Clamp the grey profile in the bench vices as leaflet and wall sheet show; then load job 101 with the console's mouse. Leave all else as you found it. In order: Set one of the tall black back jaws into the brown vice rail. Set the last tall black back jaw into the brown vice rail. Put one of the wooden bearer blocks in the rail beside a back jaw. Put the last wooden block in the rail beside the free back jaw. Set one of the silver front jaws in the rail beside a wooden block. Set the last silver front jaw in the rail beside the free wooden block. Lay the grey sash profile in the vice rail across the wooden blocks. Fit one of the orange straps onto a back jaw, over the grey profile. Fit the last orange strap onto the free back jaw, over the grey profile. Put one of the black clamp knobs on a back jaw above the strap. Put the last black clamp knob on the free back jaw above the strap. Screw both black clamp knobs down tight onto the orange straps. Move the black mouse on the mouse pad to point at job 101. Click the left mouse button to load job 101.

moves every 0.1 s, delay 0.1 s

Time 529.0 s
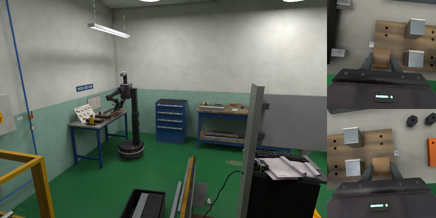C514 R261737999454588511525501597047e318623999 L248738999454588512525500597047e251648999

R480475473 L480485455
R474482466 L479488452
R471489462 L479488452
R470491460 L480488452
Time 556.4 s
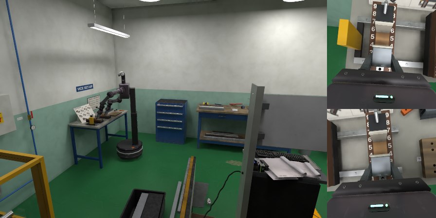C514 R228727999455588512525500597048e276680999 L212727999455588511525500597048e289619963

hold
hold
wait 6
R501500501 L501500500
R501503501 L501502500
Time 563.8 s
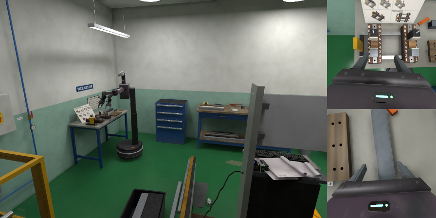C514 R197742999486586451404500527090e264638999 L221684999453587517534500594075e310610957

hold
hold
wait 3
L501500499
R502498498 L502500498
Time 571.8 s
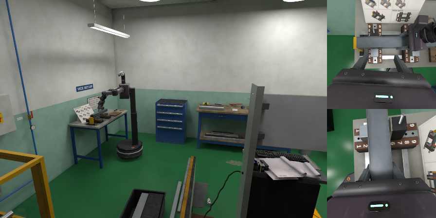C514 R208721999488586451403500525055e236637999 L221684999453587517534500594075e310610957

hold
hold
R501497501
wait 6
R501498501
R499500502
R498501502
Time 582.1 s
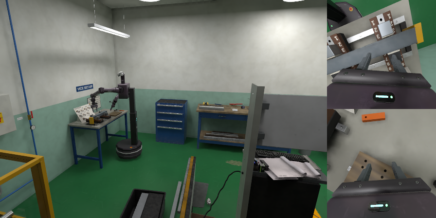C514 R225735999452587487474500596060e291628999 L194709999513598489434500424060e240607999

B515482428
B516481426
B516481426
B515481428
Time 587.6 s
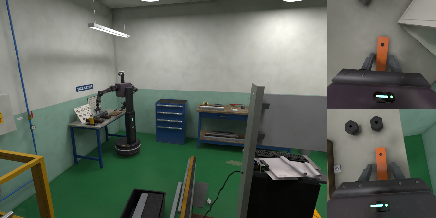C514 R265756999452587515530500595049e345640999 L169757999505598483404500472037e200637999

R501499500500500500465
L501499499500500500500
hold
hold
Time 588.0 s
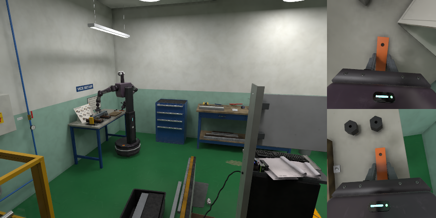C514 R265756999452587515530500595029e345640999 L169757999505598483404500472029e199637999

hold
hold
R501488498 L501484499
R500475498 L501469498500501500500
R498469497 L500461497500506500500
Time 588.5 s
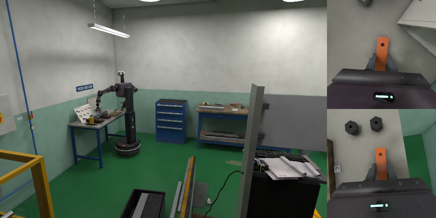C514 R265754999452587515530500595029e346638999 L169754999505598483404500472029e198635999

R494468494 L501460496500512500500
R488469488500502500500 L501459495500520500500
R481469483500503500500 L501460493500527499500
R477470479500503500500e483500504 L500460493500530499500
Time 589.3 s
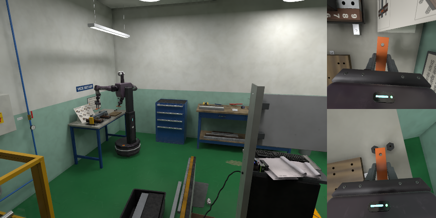C514 R251727999453587518536500593029e342633999 L168719999493599484407500537029e192608999

R475474477500504500500 L501465493500530500500e503480484
R474476476500504500500 L500469494499529500500e504481484
R473479475500503499500 L501474494500528500500e505484485
R472480475501504499500 L501478495500529500500
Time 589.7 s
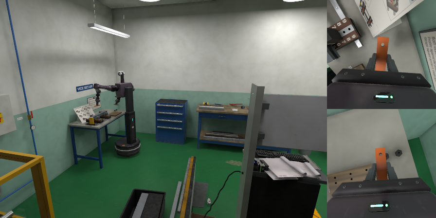C514 R238715999454587520541501591029e320639999 L168702999486598489438500578029e195597999

R472482474500505500500e444508482 L501482496500530500500e503495483
R472484473500505500500e442493481 L502484496500530500500e504501481
R471485473500505500500e440479479 L502484496500530500500
R471487473500505500500e443471476 L502485495500530500500
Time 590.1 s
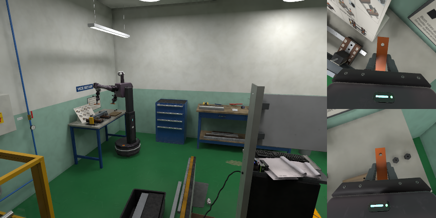C514 R226708999456587523547500588029e301640999 L168695999483598496474500597029e197596999

R472488473500505500500e448468471 L502486496500530500500
R473489474500505500500e456470469 L503488496500530500500e505505484
R474491476500504500500e464474469 L503488496500530500500e505508484
R479494481500503500500e474480474 L503489496499530500500
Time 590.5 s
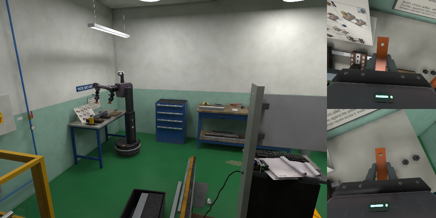C514 R213703999458587527554500584029e277626999 L168690999483598504521500598029e200596999

R486495486500502500500e482484479 L503489497500528500500
R494497493e491491489 L504493499500517500500
R500498499e498498498 L503497500
hold
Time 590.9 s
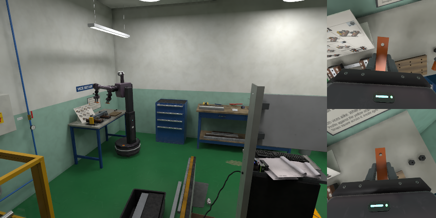C514 R205701999459587529556499583029e269619999 L169686999486598510556500583029e202596999

hold
hold
hold
hold
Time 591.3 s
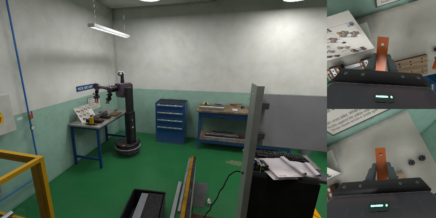C514 R205701999459587528556500583029e269619999 L169686999486599510556500583029e202596999

R503499500 L503498500500501500500
hold
hold
hold
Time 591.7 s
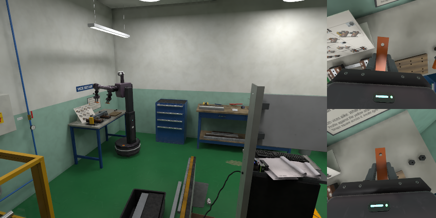C514 R205701999459587528556500583029e269619999 L169686999486599510557500582029e202596999

hold
B498502503
B491509512
L502499498 B481519524
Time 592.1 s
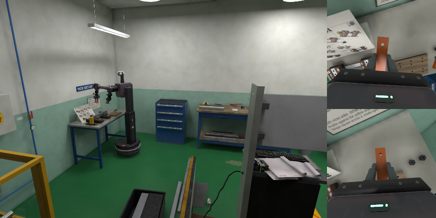C514 R205701999459587528556500583029e269619999 L169686999486599509556500583029e203596999

B472528535
B465535545
B460539551
B457541553
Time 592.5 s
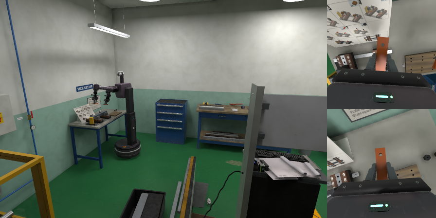C514 R204701999456587523545500589029e262619999 L174686999485599508546500589029e214597999

B457540553
B461537550
B467532543
B474526534
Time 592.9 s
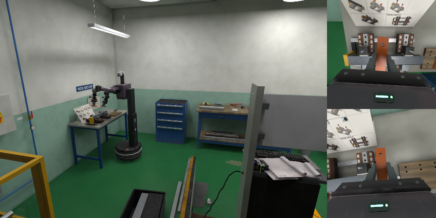C514 R207701999452587516531499595029e257619999 L188686999484598506531499595029e237596980

B483517523
B492508510
R500500504499500500500
hold
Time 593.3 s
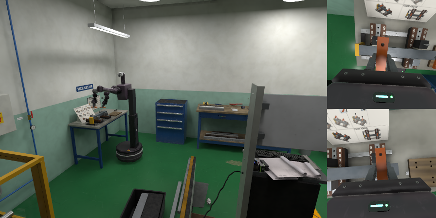C514 R211701999452587513525499597029e256619999 L195686999483598505525499597029e250596964

hold
hold
hold
hold
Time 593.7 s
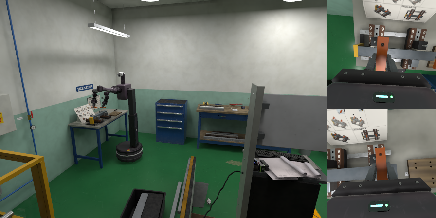C514 R210701999452587512525500597029e256619999 L194686999484599504526500597029e250596964

hold
hold
hold
R501503501 L501510501
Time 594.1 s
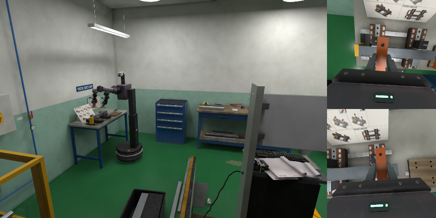C514 R210701999452587513525500597029e256619999 L194686999484599505526500597029e250596964

R502507499e499499495 L502523499
R502509499e498495495 L501528498e493515503
R501508500e499496497 L500527499e493520503
R500508501e500501499 L501528500e494520503
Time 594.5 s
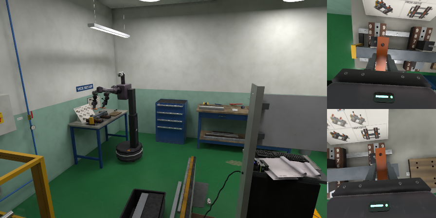C514 R210705999452587513525500597029e256618999 L194696999484599504526500597029e248600964

R501509502e500504499 L501527502500499501500
R501509502 L501525502
R501507502 L501521501
R502504500 L502512500
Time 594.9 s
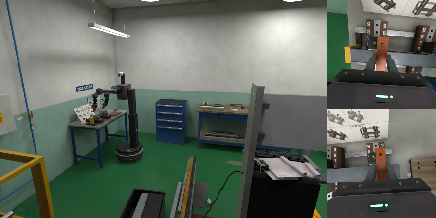C514 R209709999452587513525500597029e256620999 L193710999483599504525500597029e245607966

R502501500
hold
hold
hold
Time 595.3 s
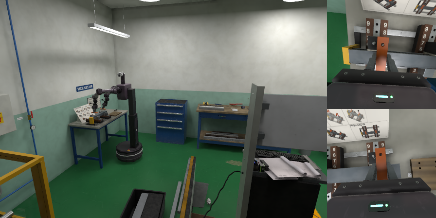C514 R210710999452587513525500597029e256620999 L194711999483598504525500597029e245608966

hold
L500498501
R501499501 L500498502
hold
hold
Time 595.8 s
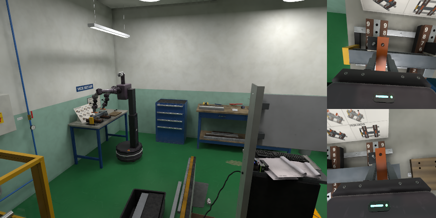C514 R209710999452587513525500597029e256620999 L193710999483598504525500597029e245608966

hold
hold
R502499501
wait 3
R501499500 L502499499
R501499498 L501499497
R500499496 L501499496
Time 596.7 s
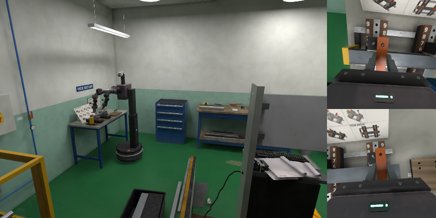C514 R209710999452587513525500597029e256620999 L193711999483598504525500597029e245608966

R500499495 L501500495
R500500495 L501500495
R500500496 L501500495
R500499496 L500499496
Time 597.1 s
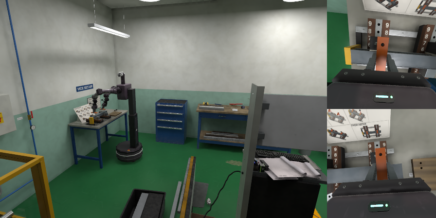C514 R209710999452587513525500597029e255621999 L193711999483598504525500597029e246608965

R500499496 L500499496
R500500496 L501499495
R500500496 L501500495
R500499496 L501500496
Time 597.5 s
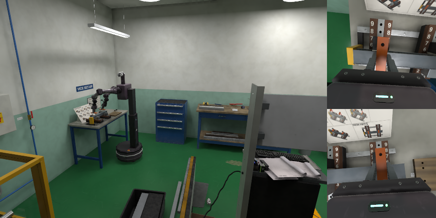C514 R208711999452587513525500597029e255621999 L192711999483598504525500597029e247608964

R500500496 L501500496
R500503498 L501502497
R501504500 L501503499
R501504501 L501504500
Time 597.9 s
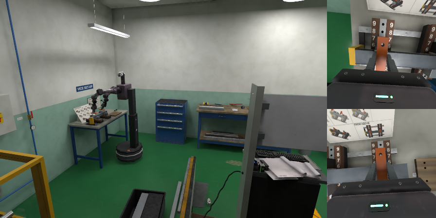C514 R207712999452587513525500597029e255622999 L192712999483598504525500597029e248609963

R502504501 L501504500
R502505501 L502504500e497507502
R502504500 L502504501
R502504500 L502504500
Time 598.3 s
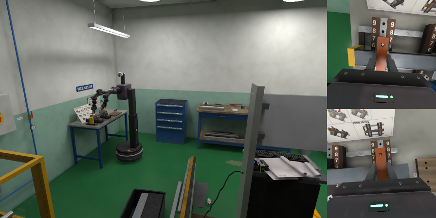C514 R207714999452587513525500597029e255623999 L192715999483598504525500597029e248610963

R502504501 L501504500
R501504501 L501504501
R501504501 L501504501
R502504501 L502504500
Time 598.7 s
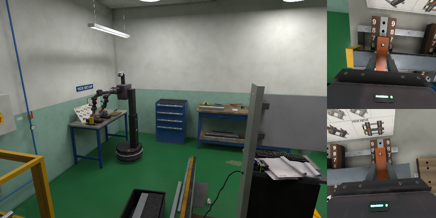C514 R207717999452587513525500597029e255625999 L192718999483598504525500597029e247612964

R502504501 L502504500
R502504500 L501504501
R502504500 L501504501
R501503500 L502503501
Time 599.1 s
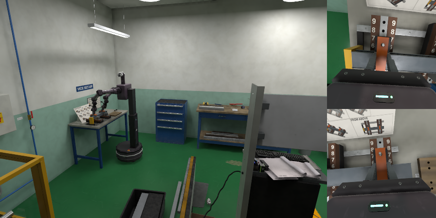C514 R208719999452587513525500597029e255626999 L192720999483598504525500597029e247612964

R501500501
hold
hold
R501500501500500500531 L501500500500500500531
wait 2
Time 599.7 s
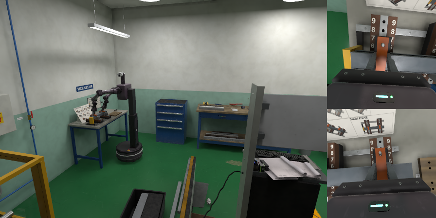C514 R207720999452587513525500597029e255626999 L192721999483598505525500597029e247613965

hold
L501499501
hold
hold
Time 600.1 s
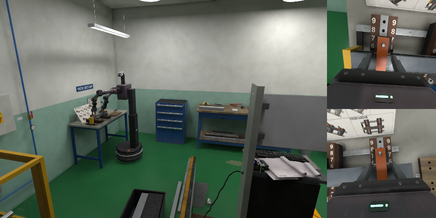C514 R207720999452587513525500597060e255626999 L192721999483599504525500597060e247613965

hold
hold
R501488501 L501485501
R501478502500499500505 L502473503500500500505
R502477508500498498500 L506474516500497499500
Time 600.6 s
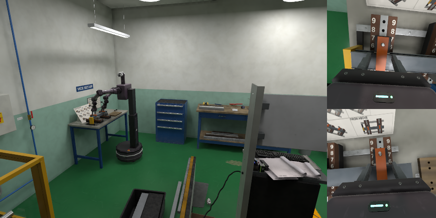C514 R207718999452587513525500597060e255625999 L192718999483599504525500597060e247612964

R501482518500496496500 L510482530499494498500
R498492530500494494500 L511488542499493498500
R496501538500492492500 L512493547500492497500
R496505540499491491500 L513496548500492497500
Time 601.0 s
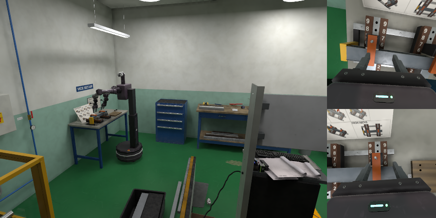C514 R207711999456589510519498598065e256620999 L195710999485599503518500598065e243610969

R497505538499492491500 L513497547500492497500e476498537
R499507537500492491500 L514498546500492497500
R499509537501492492500e509496520 L514499546500492497500
R498512537500492493500e508496516 L514501547500491497500
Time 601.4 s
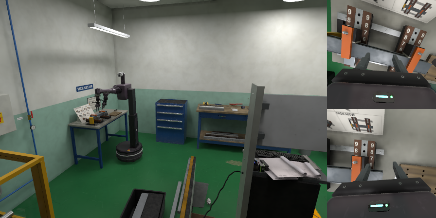C514 R205714999468595504506497600065e261618999 L200709999490599501505499600065e233609984

R497513537500492492500e506500511 L513502547500491498500
R497514537500492491500e505503508 L513504548500492498500
R498516537500492491500 L513506547500492497500
R499517536500491491500 L514507546500492497500
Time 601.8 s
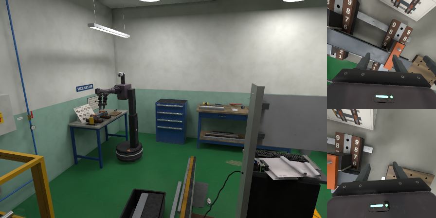C514 R203720999480598501493497600065e264617999 L206710999494600500491499600065e226613999

R499517534500491491500 L514507546501492497500
R499516532500493492500 L513508543501491497500
R498515529500494493500 L511509538500491498500
R499512523501494495500 L508511528500495499500
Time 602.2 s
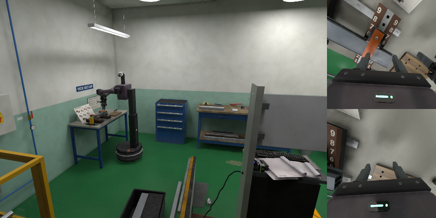C514 R202728999494600499480499598065e264620999 L211714999499600500478500598065e225618999

R500509517501496497500 L506511519
R501504508500498498500 L504507508
hold
hold
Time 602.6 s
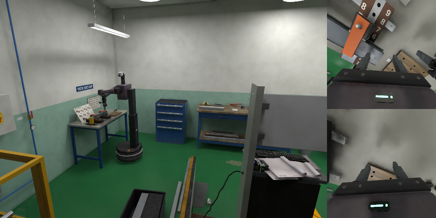C514 R201733999500600499473501596065e263623999 L214719999500600499474501596065e227622999

hold
hold
hold
R501499498 L500500498
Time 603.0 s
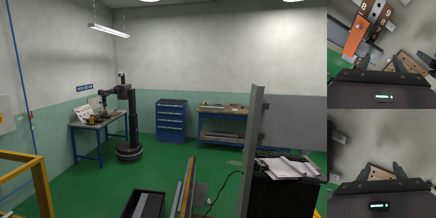C514 R201732999500600499473501596065e263622999 L214718999500600500474500596065e227622999

hold
R501499498
hold
hold
